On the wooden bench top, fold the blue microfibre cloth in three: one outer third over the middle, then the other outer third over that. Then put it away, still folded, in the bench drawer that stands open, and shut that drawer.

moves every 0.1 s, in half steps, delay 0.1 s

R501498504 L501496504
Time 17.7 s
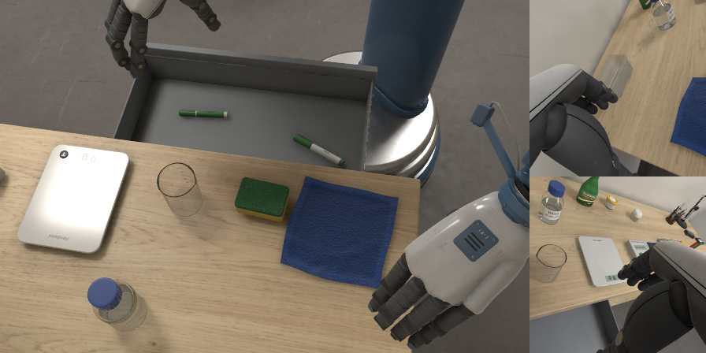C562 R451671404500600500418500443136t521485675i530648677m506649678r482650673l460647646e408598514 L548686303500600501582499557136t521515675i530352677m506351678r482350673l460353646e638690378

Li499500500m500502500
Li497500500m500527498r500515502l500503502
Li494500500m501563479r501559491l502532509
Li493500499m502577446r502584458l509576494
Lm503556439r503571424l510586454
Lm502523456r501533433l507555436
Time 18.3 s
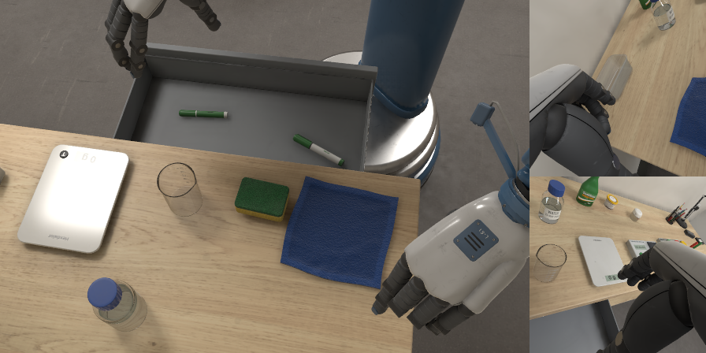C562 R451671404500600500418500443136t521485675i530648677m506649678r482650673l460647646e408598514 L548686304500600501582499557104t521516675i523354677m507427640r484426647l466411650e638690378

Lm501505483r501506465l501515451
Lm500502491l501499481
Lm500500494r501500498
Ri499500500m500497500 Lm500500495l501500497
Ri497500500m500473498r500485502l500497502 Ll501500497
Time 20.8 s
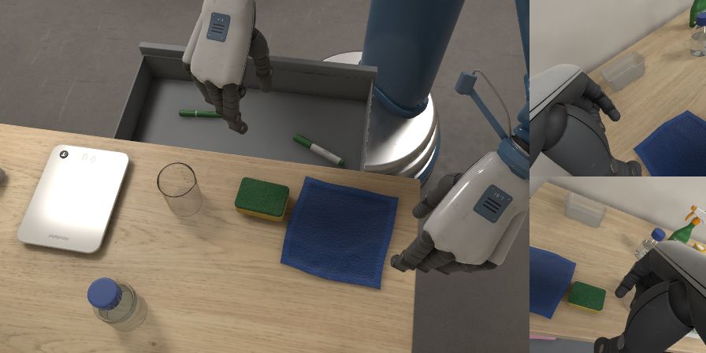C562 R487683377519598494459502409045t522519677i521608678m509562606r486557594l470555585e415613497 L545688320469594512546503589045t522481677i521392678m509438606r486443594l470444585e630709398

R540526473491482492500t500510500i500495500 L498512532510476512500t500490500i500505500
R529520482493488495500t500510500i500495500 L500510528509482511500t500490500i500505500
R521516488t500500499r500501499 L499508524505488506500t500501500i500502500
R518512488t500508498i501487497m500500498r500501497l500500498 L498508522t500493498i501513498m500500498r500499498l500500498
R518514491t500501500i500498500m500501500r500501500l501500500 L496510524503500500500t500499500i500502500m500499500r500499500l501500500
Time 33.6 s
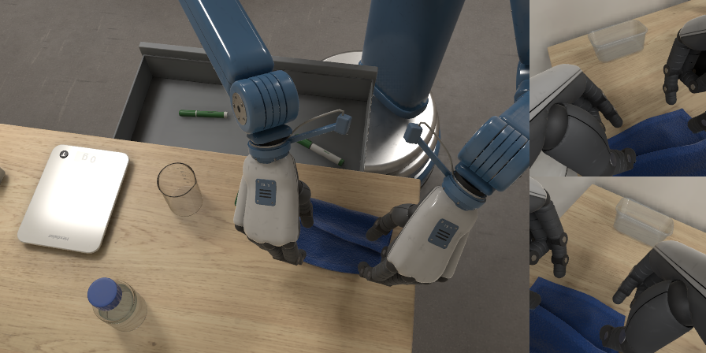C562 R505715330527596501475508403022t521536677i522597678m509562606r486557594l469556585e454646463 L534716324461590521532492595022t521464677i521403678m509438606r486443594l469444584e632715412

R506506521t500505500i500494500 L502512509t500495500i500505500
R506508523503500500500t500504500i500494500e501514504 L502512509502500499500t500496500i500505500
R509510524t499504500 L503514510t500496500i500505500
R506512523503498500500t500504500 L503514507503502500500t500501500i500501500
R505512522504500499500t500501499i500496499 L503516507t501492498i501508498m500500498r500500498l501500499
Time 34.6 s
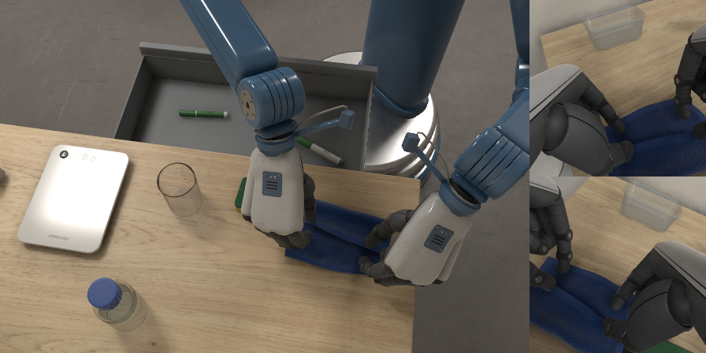C562 R508722338528596504475512404005t522547676i522584677m509562605r486557593l470556584e451650467 L535724326461589523533489594002t522451675i523418677m509438604r486443593l470445584e633716417

L501504504t500506501i499493501
R501504504 L501500507
L501500507t499507501i498491501
L502500509t499505501i499493501
Ri499503501 L502502509t499508501i499490501
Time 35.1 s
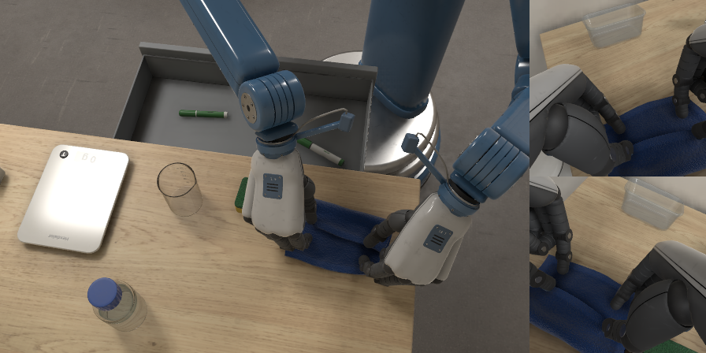C562 R508723337528596504475511404006t521546676i522585677m508562606r485557594l470556585e451651467 L535725326461589523532490594005t522453676i523416677m509438605r486443594l469445585e634716418

L503502507t499505501i499491502
Ri499504501 L502502509t499509501i498488502
Ri499504501 L502502509t499506501i498489502
Lt499509500i498485501
L502502506502500499500t499509500i498483501
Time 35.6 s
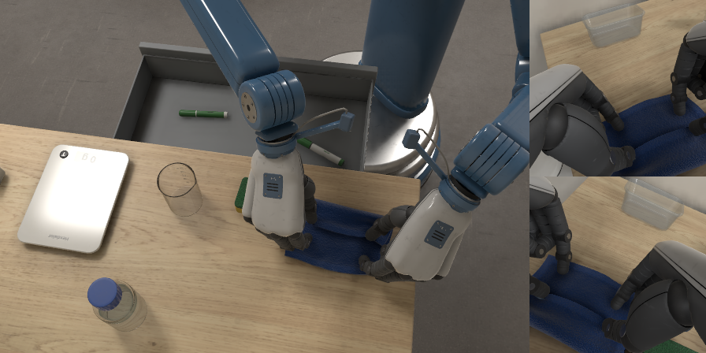C562 R508723337528596504475511404006t522546676i522585678m508562606r485557594l470556585e451651467 L535725328461589523532490594016t521462677i522410677m509438605r486443594l469445585e634717419

R500498503t499500501i499504501 L502498506t500509499i498483501
R500490503t499497501i499507501 L501490504t500504499
R499476498498500501500t499493501i498511501 L500478500t500498500i499494501
R498464491496500501500t500489500i499515500 L497468497497498500500t501484498i501513498m500500498r500500498l501500498
R494466479490502503500i499509500 L497468490491496502500t503472495i504529494m500501495r500500496l501499496
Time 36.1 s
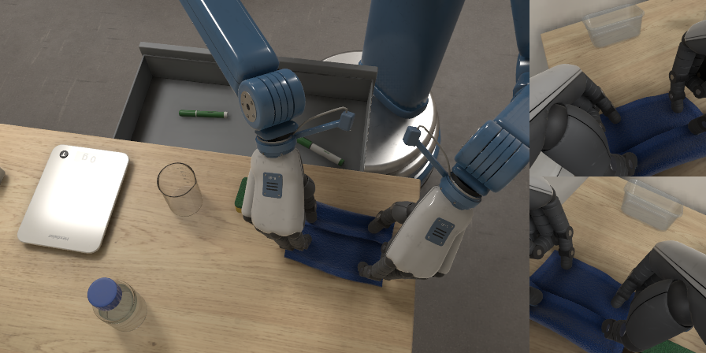C562 R508722337528596504475511404011t521544677i521591679m508562606r485557594l470556585e451650467 L536723328461589523532489594033t521470676i520393678m509438605r486443594l469445585e634716418

R492478471485504504500i500503499 L495478484485492504500t504463489i506538489r500500496
R493490475485504504500t500499500i500498500 L496486485485492504500t499508502i499493502m499500503r500500502l500500502
R496494485488502502500 L495492491490496503500i497482505m500500503r500500503l500500503
R498496494i500499500 L497496497494498502500m500500503
Lm500499501l500500501
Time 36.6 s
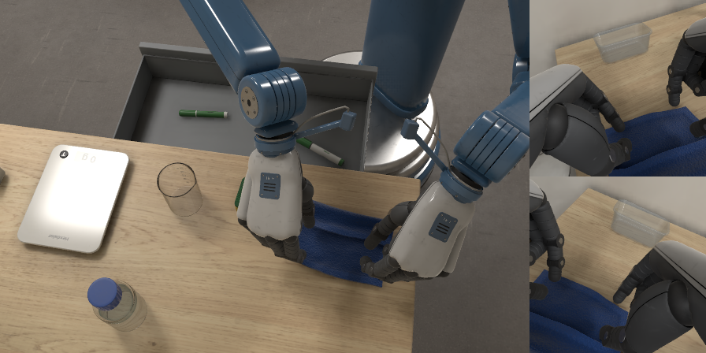C562 R506717330525597494473501404023t521535677i521598678m508562606r485557594l470556585e451649466 L534718324458590513528499596011t522456675i523408677m509439604r486443593l470444584e633717419

hold
hold
R500504503500504500500 L500502497500502500500
R498510501500506500500 L497508493500504500500
R499518498498508501500 L494514487500508500500
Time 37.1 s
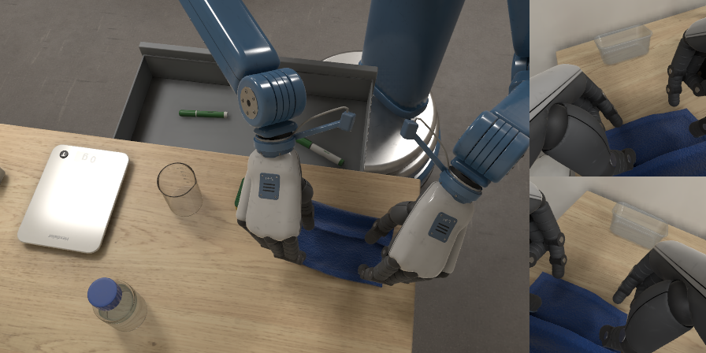C562 R505717330525597493472500404023t521536677i522597678m508562606r485557594l470556585e451649466 L534719323458590512528500596022t521464677i522403678m509438605r486443594l469444585e633717420

R497522497498510501500 L495518484500510500500
R498522501 L497520487
R500518503 L499518496500502500500
R500514503 L500514503
R500510503 L500510503
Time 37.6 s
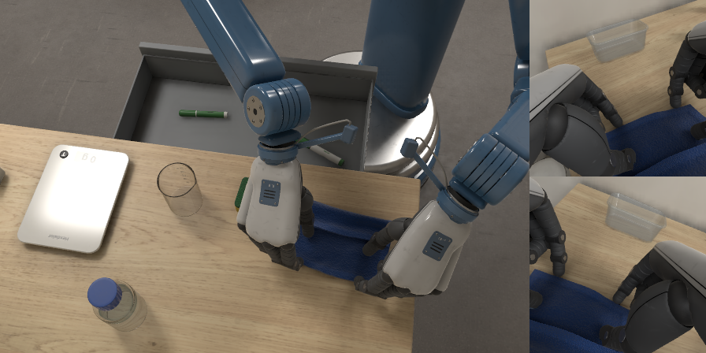C562 R505723329524597491466500406023t521536677i522597678m508562606r485557594l470556585e453652466 L533724320459590515533499594022t521464677i522403678m509438605r486443594l469444585e633716417

Rt500500499 L500506503
Rt500500499 Lt500501500
hold
hold
R500504503i500498500 L500504503t500499500
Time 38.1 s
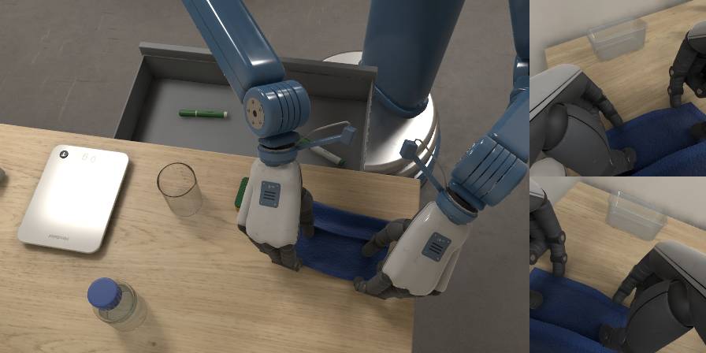C562 R505724329525597492466500406023t522536676i522597678m508562606r485557594l470556585e454652465 L533725320459590515533499594022t522464676i522403678m509438605r486443594l469444585e633717418

Ri500499500 Lt499500500i500499500
Rt501509499i501490498m500500498r500500498l500500498 Lt500490498i501509498m500500498r500500498l501500498
Rt501518496i502481495m501499495r500500496l500500496 Lt501480495i502519495m500501495r500500496l501499496
Rt502528492i503473491r500500496l501500496 Lt502471492i503527492r500500496
Rt501526492i503476492m500500495r500500496l501501496 Lt502473491i504525491m500500495r500500496l501499496
Rt501513497i502489497m500500495r500501496l501501496 Lt501485496i502513496m500500495r500500496l501499497
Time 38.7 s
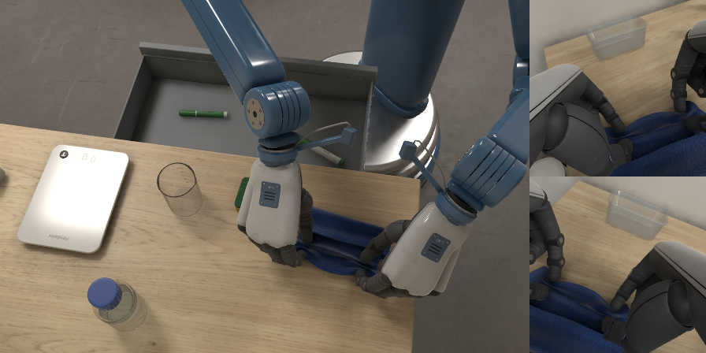C562 R505724329525597492466500406000t523552673i524578673m509561601r486557590l470556581e454652465 L533726320459590515533499594000t523446672i524420673m509439601r486443590l470443581e633717418

Rt500506499i501495499r500501496 Lt500492498i501507499r500499496l501499497
Rt499502500i500498500m500500496r500501496l501501497 Lt499500501i499499502m500500496r500499496l500499497
Rt499501501i499499501m500500497l500500498 Lt499502501i499497502m500500497
Rt499498501i499502501m499500500r500500501l501500500 Lt499505502i499495502m499500500r500501500l501501500
Rt499492502i499508502m500501505r500501505l501498504 Lt499512503i498489503m500500503r500501506l500501502
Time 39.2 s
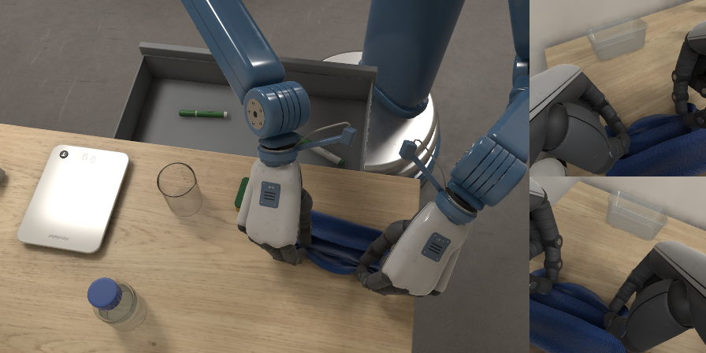C562 R505724329524597491466500406000t523554673i524578675m509561595r486558585l470558577e454653466 L533725320459590515533500594000t523442672i524424674m509438594r486442585l470442577e633717418

Rt498488503i498512503m500500506r500499505l501497505 Lt498515504i497487504m500500510l501502507
Rt498487503i498512503r500500503l501497504 Lt498513503i497489503
Rt498488503i498509502m500500503r500500503l500500503 Lt498512503i498490502m500499507r500500503l500501505
Rt498490502i498507501m500500503r500500503l500500502 Lt498509502i498492501r500500503
Rt498491502m500500503r500500503 Lt498508501
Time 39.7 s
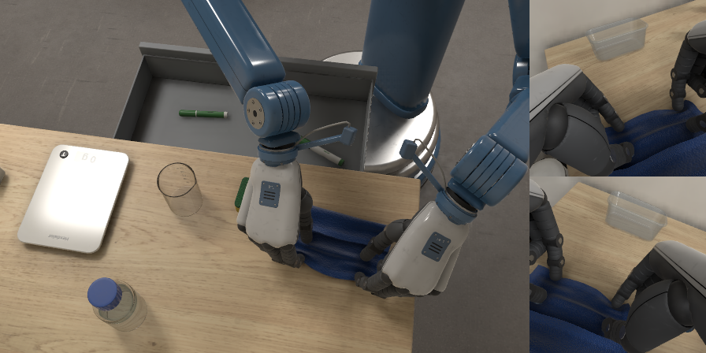C562 R505724329524597491466500406009t522545676i522590678m509562601r486557590l470554582e454652465 L533725320459590515533500594010t522456676i522411678m509439604r486443591l470444583e633717418

Rt498494502i499502501m499500503r500500502l500500502 Lt498502501i499499501
Rt499497501i500499500 Lt499496499i500502499
R501506504t500505499i501492498m499500500r500500499l500501500 Lt500489498i502508498m500500497r500499497l501500498
Rt500511497i502487496m500500495r500500496l501501496 Lt500483496i502515496m500501495r500500496l501499496
Rt500512497i502487497 Lt500481495i502516496r500500496
